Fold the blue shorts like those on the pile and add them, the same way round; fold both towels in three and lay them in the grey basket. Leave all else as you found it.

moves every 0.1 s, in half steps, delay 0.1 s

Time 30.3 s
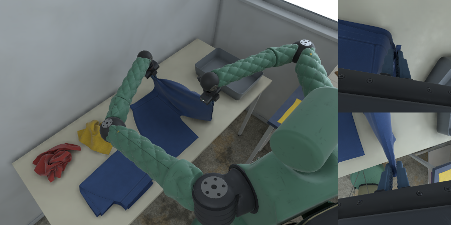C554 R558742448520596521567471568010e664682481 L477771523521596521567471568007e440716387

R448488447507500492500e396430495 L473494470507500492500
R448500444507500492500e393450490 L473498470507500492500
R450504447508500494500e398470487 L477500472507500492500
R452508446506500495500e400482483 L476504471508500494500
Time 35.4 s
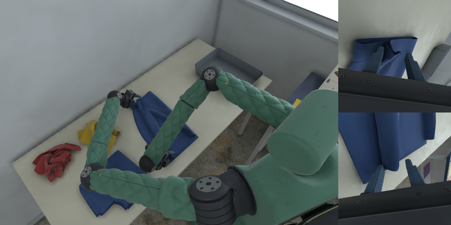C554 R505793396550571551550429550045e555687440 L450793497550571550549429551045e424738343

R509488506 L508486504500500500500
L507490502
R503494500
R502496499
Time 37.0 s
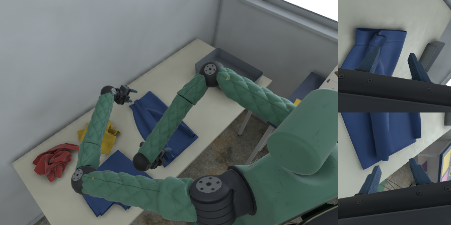C554 R499776390550571550550429550060e553678438 L444777491549571551550429551060e418730337

R487464482e495512494 L488462484
R492472489 L492472486
R497482492 L497484492
hold
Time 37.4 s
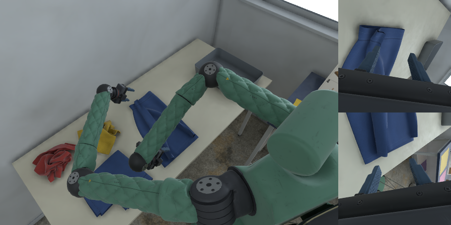C554 R496770387550571550550429550060e552677437 L442770488549571550550429550060e416728334

hold
hold
L503496498
hold
hold
L503496498
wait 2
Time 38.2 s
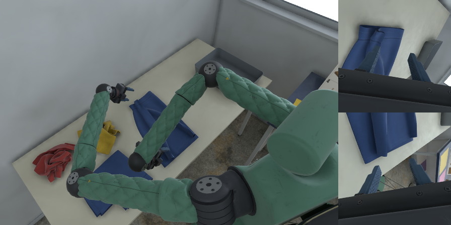C554 R496770387550571551550429550060e552677437 L441770488550571550550429550060e416727333

R509498516496502505497 L518496497496502505497
R514500535491504512500 L535498496493504510491
R520502557486506518500 L552502496488506517500
R525506566484506522489 L564506495484508522487
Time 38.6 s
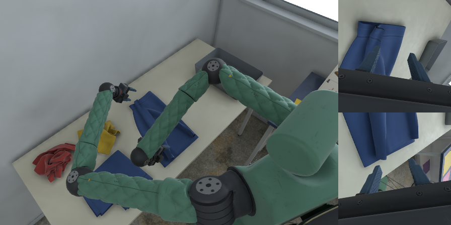C554 R497770392547575546554434552057e556677442 L446771487547575547554434552051e416726334

R524510569482508523500 L565508494481508524500
R521514562482508523494 L560512493481508524494e512486549
R518514557482508523500 L553514490482508523500e514488552
R515516554482508523494 L551514492481508522494e517492552
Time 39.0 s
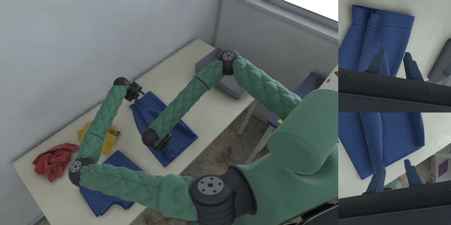C554 R502773407534588533568452556040e574678457 L459773486535588533568452556040e417723342

R516520548482508523500 L544518492481508522500
R515522546482508523494 L542520493481508524494
R512522539482508523500 L537520492482508523500
R511522534482508523495 L532522493482510523495
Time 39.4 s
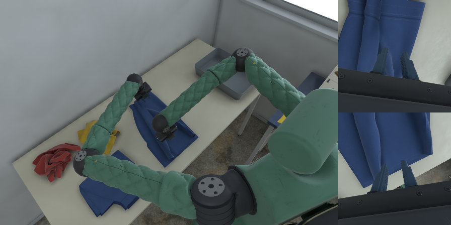C554 R505778417520596519577472557028e593683468 L468778485520596519577472557028e420720352

R508524527482508523500e572542526 L524522492481508524500
R506526521481508524494e567548520 L520524493481508524494
R502526516481508524500e568554517 L514526492482508523500
R502528509482508523500e561556512 L511526494482508523500
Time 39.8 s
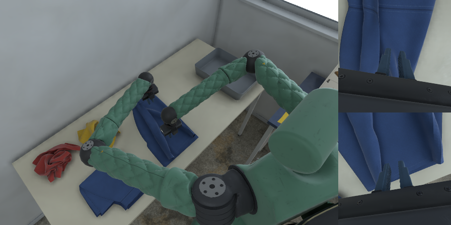C554 R506784423504600505584494554017e610691474 L473784483504600505584494554017e424719362

R500530503488506517500 L504530495486506518500
R499534498491504512500 L502532496491504512500
R499544496 L500542497
R502548499500500503497 L502548499498500501497
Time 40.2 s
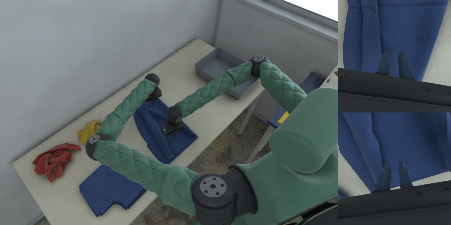C554 R505792424493600496586508551017e620701476 L473792483493600496586509550017e428720369

R503544498 L502544499500500500500
R503532500e492522493 L503532498
R502514499 L502512499
R503502498 L503502498
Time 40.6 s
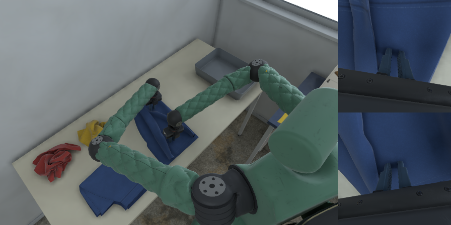C554 R505801424492600496586509551014e620707475 L473801483493600495586509550014e430724369

R503498498
hold
hold
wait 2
R496496495500500500513 L498496497500500500513
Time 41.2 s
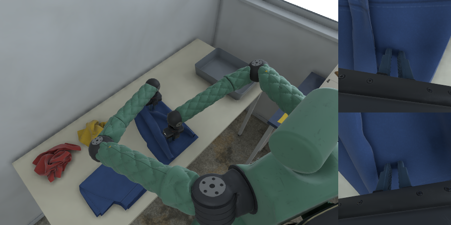C554 R505801424492600496586509551014e620707474 L473801483493600496586509550014e430724369

R492496493500500500524 L492496493500500500524
R490496490 L488496491e501498504
R491496492500500500518 L490496493501500502533
R491496492 L491494492
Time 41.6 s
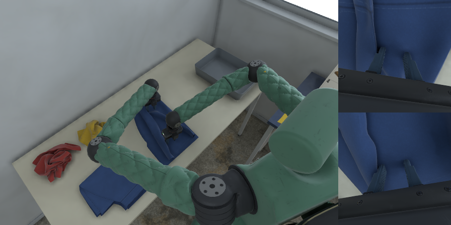C554 R503801423492600496586509551048e618708474 L471801481493600496586508550048e429724368

R492496493500500500512 L491496492500500500512
R490496493 L490496493
R490496493500500500512 L491496494500500500512
R491496492 L491496492
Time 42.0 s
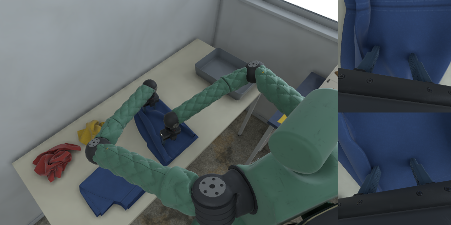C554 R501800421492600496586509551072e615708473 L469801480493600496586508550072e428723366

R491496492500500500511 L491496492498500501512
R491496492 L490496490
R491496492500500500512 L491496492500500500512
R491496492 L490496493
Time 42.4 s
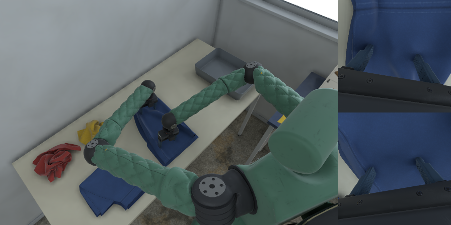C554 R498800420493600496586508551095e613709472 L466800478493600496586509550096e427722364

R490496493501500502512 L491496492500500500512
R490496493 L491496492
R491498492e482502493 L492496493
R496498495
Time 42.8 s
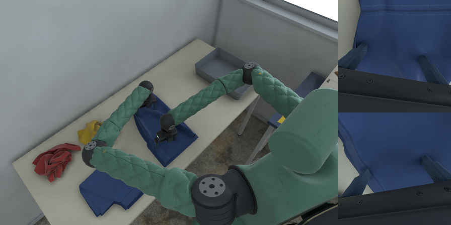C554 R496800418492600496586509551110e610709471 L464800477493600496586508550110e425722362

L499498496
L500498497
hold
hold
hold
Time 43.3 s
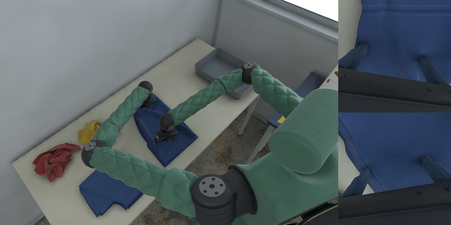C554 R495800418492600496586508551110e609708471 L463800477493600496586508550110e425722362

hold
L502498499
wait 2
R508476504500498500494 L498476497500502500494
R513454510502496499490 L492454493500506500490
R520434517500492497490 L487432490502510499490e487472492
R527424522502488496480 L485422486503512498488e483468488
